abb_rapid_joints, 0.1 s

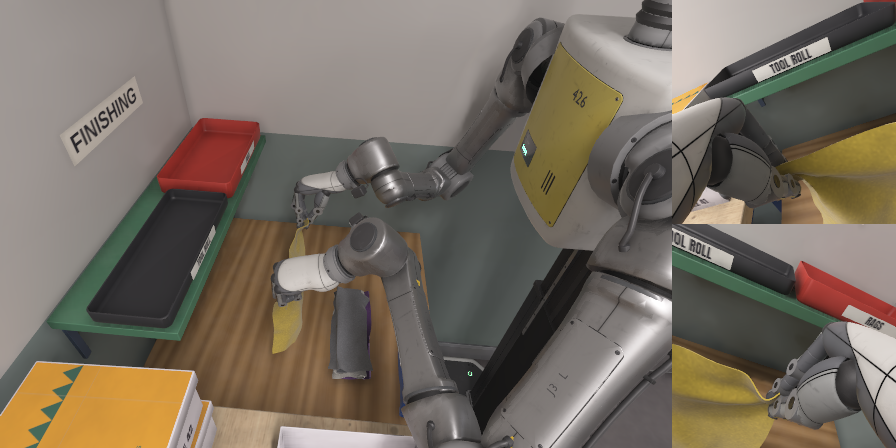R joints 11 17 -42 123 -16 -86 63, 541 -104 281, 22 15 -96, 96 -22 18, 0, tips 18 46 135, 25 57 136, 6 50 133, -11 51 131. L joints 28 39 -64 126 -7 -88 93, 542 113 282, 22 -16 -96, -96 -23 -19, 0, tips 17 -43 136, 18 -57 136, 7 -48 68, -11 -46 60. Torso joints 937. Base. Camera 437 574 885, 3 -75 -66, -100 -8 4
T_ROB_R: MoveAbsJ [11.1,16.9,-42.0,122.9,-16.3,-86.1,62.6], vmax, fine, tool0;
T_ROB_R: g_MoveTo 0.0;
T_ROB_R: Set_thumb [17.7,45.9,135.1];
T_ROB_R: Set_index [25.3,56.5,136.4];
T_ROB_R: Set_middle [5.8,49.9,133.2];
T_ROB_R: Set_ring [-11.1,51.1,131.1];
T_ROB_L: MoveAbsJ [27.7,38.7,-63.8,126.1,-6.8,-87.7,93.1], vmax, fine, tool0;
T_ROB_L: g_MoveTo 0.0;
T_ROB_L: Set_thumb [17.1,-42.9,135.7];
T_ROB_L: Set_index [17.8,-57.1,136.1];
T_ROB_L: Set_middle [6.7,-48.4,67.9];
T_ROB_L: Set_ring [-10.7,-46.2,60.0];
Set_torso [937.0];
Set_base [0.0,0.0,0.0];

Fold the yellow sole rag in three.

T_ROB_R: MoveAbsJ [10.7,16.4,-42.3,122.8,-17.4,-86.6,63.2], vmax, fine, tool0;
T_ROB_R: Set_thumb [20.3,66.2,127.6];
T_ROB_R: Set_index [21.9,42.8,131.2];
T_ROB_R: Set_middle [6.4,49.0,133.3];
T_ROB_R: Set_ring [-11.1,51.4,130.8];
T_ROB_L: MoveAbsJ [27.4,38.7,-64.0,126.2,-7.2,-87.7,93.2], vmax, fine, tool0;
T_ROB_L: Set_thumb [19.6,-64.3,127.7];
T_ROB_L: Set_index [20.9,-37.4,128.3];
T_ROB_L: Set_middle [6.7,-47.9,68.3];
T_ROB_L: Set_ring [-10.7,-46.0,60.2];
